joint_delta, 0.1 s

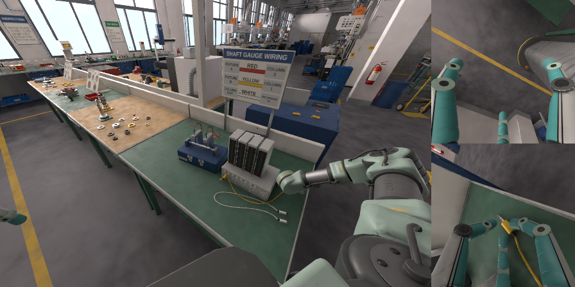R joints 74 75 -121 105 50 -92 -17, 371 -634 29, 22 -73 -65, -19 62 -76, 27, tips 0 -21 147, 18 11 146, -18 11 147. L joints 125 65 -103 112 -115 127 -87, 399 354 359, 0 0 -100, 0 -100 0, 142, tips 0 82 147, 71 -41 147, -71 -41 147. Torso joints 456. Base. Head -24 37. Camera 104 -37 656, 73 -33 -60, -41 -91 0

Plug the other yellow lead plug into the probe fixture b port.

R487490497486489514508499t500503500i498499500m502499500 B500500500
